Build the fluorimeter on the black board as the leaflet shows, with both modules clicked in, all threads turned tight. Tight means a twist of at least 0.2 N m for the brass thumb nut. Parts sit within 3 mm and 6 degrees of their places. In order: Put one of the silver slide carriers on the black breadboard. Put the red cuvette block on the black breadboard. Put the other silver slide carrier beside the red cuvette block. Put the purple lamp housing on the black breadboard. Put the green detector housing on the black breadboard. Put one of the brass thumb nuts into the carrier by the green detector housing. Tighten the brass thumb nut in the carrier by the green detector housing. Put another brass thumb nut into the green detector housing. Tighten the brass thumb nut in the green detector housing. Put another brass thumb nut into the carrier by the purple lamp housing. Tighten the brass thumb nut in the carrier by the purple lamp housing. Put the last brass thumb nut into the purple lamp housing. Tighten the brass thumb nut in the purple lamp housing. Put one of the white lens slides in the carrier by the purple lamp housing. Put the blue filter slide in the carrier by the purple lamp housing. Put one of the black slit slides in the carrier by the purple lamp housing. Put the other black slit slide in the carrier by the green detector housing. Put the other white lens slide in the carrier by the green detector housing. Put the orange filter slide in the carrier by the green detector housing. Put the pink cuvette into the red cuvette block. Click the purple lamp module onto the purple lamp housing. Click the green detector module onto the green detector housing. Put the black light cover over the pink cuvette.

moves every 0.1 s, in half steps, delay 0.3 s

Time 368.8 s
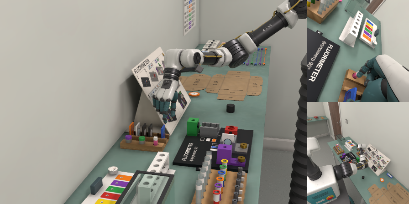C520 R510649611501600500459501409032t515514624i515579625m507544574r490540566l478539560e583606680

hold
hold
hold
R504522500
R508546498
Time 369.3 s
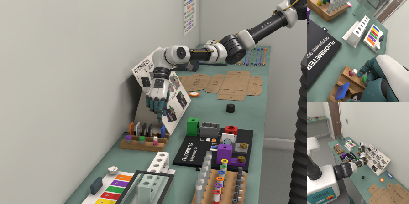C520 R505650614500600500474500404032t515514624i515579625m507544574r490540566l478539560e580601675

R508560498
R506546499
R503526501
R505508502
hold
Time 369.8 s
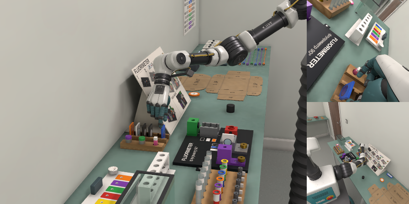C520 R506657613500600500473500404032t515514624i515579625m507544574r490540566l478539560e581603673

hold
hold
hold
hold
R504494503
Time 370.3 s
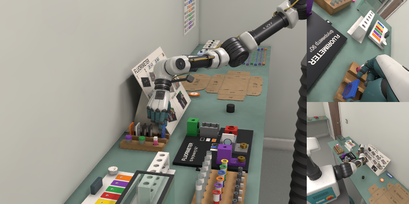C520 R506660613500600500473500404032t515514624i515579625m507544574r490540566l478539560e582604671

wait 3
R504498503t500505500i500495500
hold
Rt500505500i500495500
R504496500t500504500i500496500
Ri500496500
Rt499503500i500496500
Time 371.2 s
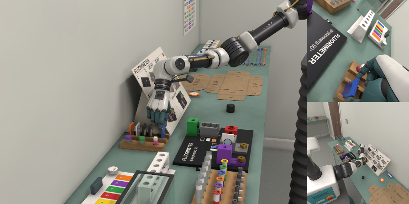C520 R505661614500600500473500404026t515518624i515575625m507544574r490540566l478539560e582603671

Rt500501500i501499500
Rt500506499i501495499m500500499r500500499l500500499
Rt501510498i501491498m500500497r500500497l501500497
Rt501511498i501490498
R505490502t501511498i501489498m500500497r500500497l501501497
R505480502m500500497r500500497l501501497
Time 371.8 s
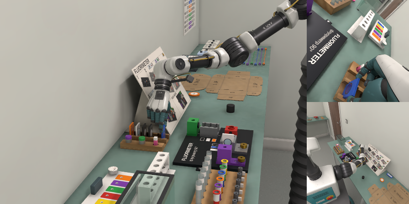C520 R506661614500600500473500404023t515520624i515572625m507544574r490540566l478539560e582603671

R505462502m500500497
R505444502500502500500m500500497r500500497l500500498
R514422497499510498500
R526414493499518498500m500500497r500501497l500500498
R541428487500530500500
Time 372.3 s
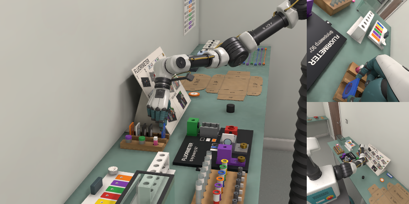C520 R506658614500600501473500404021t515521624i515571625m507544568r490540561l479540555e582603673

R554452482500538500500m500500497l500501498
R561476478498544501500m500501498r499501498
R560486476498546501500
R560494476500546500500
R558496477499544498500
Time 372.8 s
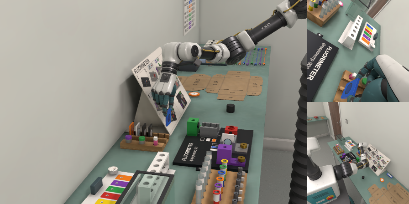C520 R512643612500600501458501409021t515521624i515571625m507544564r490541558l479540552e582605684

R558498477499544498500
R558498477500544500500
R560498476500546500500
R558496477500546500500
R558496477502544499500
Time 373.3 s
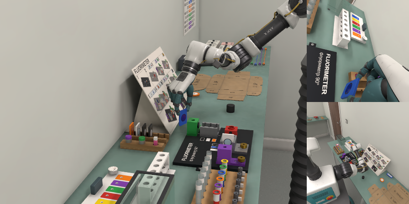C520 R525642606500600500428500430022t515521624i515571625m507545563r490542556l478541551e590615685

R558496477502544499500
R558496477502544499500
R558496477500544500500
R558496477501544502500
R558496477501544502500
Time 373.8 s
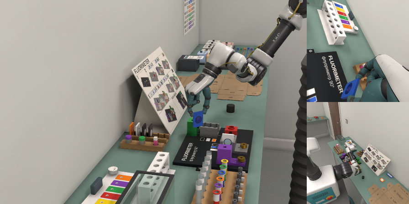C520 R538642601500600500408500460022t515521624i515571625m507545563r490542556l478541551e603626671

R558496477502544499500
R557496480502544499500
R559498479502546499500
R557502480500544500500
R547516481500536500500
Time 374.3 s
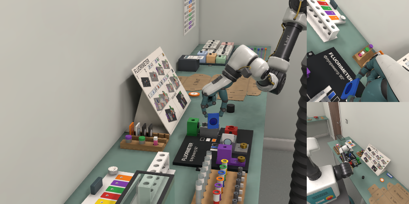C520 R551642596500600500400500495022t515521624i515571625m507545563r490542556l478541551e619630654

R536530487500526500500
R521526493500516500500
R511512499500506500500
hold
hold
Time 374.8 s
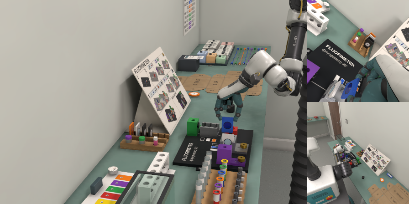C520 R563645591500600500404500527022t515521624i515571625m507545563r490542556l478541551e631629643

hold
Rt502511498i501490498r500501499l500501500
hold
R500498500
hold
hold
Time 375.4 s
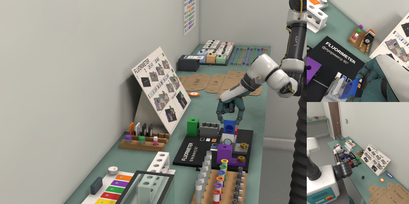C520 R564647591500600500404500529022t516521624i515571625m507545563r490542556l478541551e632630642

hold
R502500504500498500500
R500506504499498498500
R500512504
R502514504
R504516503
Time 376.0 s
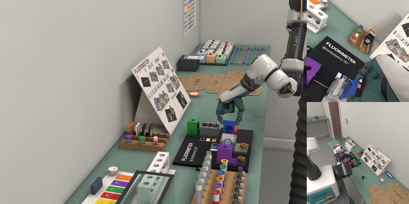C520 R563647591500600500404500529022t516521624i515571625m507545563r490543556l478542551e632630643

R504520503
R503524501
R503526501
R503524501
R503522501
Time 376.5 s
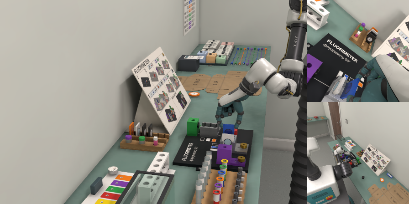C520 R563651591501600500404501528022t516521624i515571625m507545563r490543556l478542551e632631645

R503512501
R503504501
Rt499511498
hold
hold
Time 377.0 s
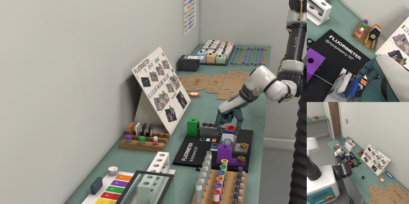C520 R563657591501600500404501528022t516521624i515571625m507545563r490543556l478542551e633632646

Rt501505499i501495499
R503494501t501500500i500499500
R503492501t501498500i500502500
R503486501t500496500i500504500
R503470501t500494500i500506500m500499503r500499502l500499501
